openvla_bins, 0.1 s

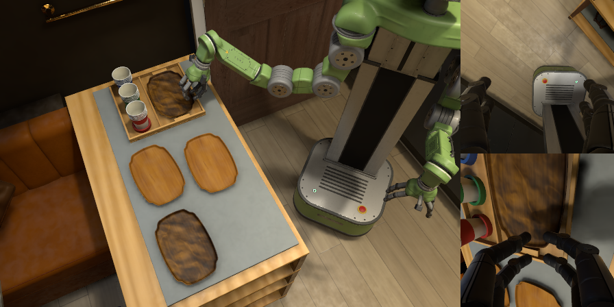R -165 -242 1530, -37 63 68, 82 -12 56, 16, tips 18 -16 146, 18 16 146, -18 16 146, -18 -16 146. L 639 176 1341, 2 52 85, -90 -36 24, 126, tips 18 74 147, 18 -74 147, -18 -74 147, -18 74 147. Base. Camera 2048, -2 -52 -85

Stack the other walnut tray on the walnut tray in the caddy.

131 144 119 128 128 127 33 128 128 128 128 128 128 128 128 128 128 128 128 128 128 128 128 128 128 255 128 128 128 128 128 128 128 128 128 128 128 128 128 128 128
